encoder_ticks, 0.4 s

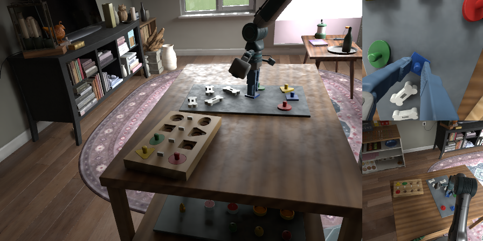R joints 26 44 97 6 41 -19, 557 -237 33, 1 7 -100, 19 98 7, 25. Torso joints 153. Base. Camera 483 920 529, 29 -83 -47, -96 -28 -8
2342,2544,3148,2116,2511,1828,25,153,0,0,2048

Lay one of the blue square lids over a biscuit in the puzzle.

2343,2545,3147,2116,2512,1827,12,153,0,0,2048
